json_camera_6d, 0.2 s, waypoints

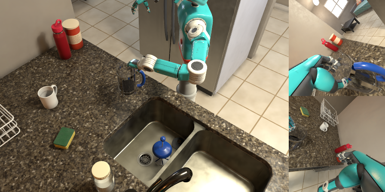R -15 -413 1308, 2 65 76, -100 8 -5, 63, tips 10 -8 81, 14 69 82, 3 70 83, -8 70 80, -19 69 68. L -49 -130 1308, -17 50 85, 70 67 -26, 27, tips 10 -13 82, 14 -49 83, 3 -51 82, -9 -50 80, -18 -51 72. Camera 1993, -1 -65 -76
{"right": {"position": [-0.015, -0.413, 1.308], "rotation": [0.088, 0.754, -0.651, -0.996, 0.077, -0.045], "gripper": 0.063, "thumb": [0.010, -0.008, 0.081], "index": [0.014, 0.069, 0.082], "middle": [0.003, 0.070, 0.083], "ring": [-0.008, 0.070, 0.080], "little": [-0.019, 0.069, 0.068]}, "left": {"position": [-0.049, -0.130, 1.308], "rotation": [0.695, -0.549, 0.464, 0.698, 0.668, -0.257], "gripper": 0.027, "thumb": [0.010, -0.013, 0.082], "index": [0.014, -0.049, 0.083], "middle": [0.003, -0.051, 0.082], "ring": [-0.009, -0.050, 0.080], "little": [-0.018, -0.051, 0.072]}}

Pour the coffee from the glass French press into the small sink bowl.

{"right": {"position": [-0.015, -0.413, 1.308], "rotation": [0.088, 0.753, -0.652, -0.996, 0.077, -0.046], "gripper": 0.063, "thumb": [0.010, -0.008, 0.081], "index": [0.014, 0.069, 0.082], "middle": [0.003, 0.070, 0.083], "ring": [-0.008, 0.070, 0.080], "little": [-0.019, 0.069, 0.068]}, "left": {"position": [-0.049, -0.117, 1.322], "rotation": [0.695, -0.548, 0.465, 0.699, 0.668, -0.257], "gripper": 0.014, "thumb": [0.011, -0.025, 0.080], "index": [0.014, -0.042, 0.082], "middle": [0.003, -0.047, 0.083], "ring": [-0.009, -0.048, 0.080], "little": [-0.018, -0.050, 0.072]}}
